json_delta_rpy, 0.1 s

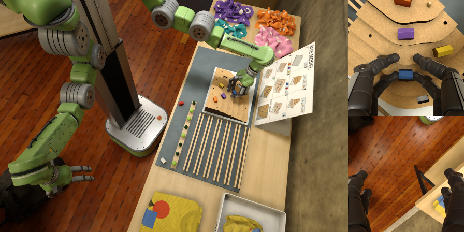R 268 -549 222, 0 0 -100, 54 84 0, 126, tips 18 -74 147, 18 74 147, -18 74 147, -18 -74 147. L 588 245 88, -18 -30 -94, -84 54 -1, 22, tips 19 19 147, 18 -19 147, -18 -19 146, -18 19 146. Base. Camera 638 -431 1028, -23 36 -90, 83 55 1

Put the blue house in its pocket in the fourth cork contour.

{"left": {"grip": 0.18}}
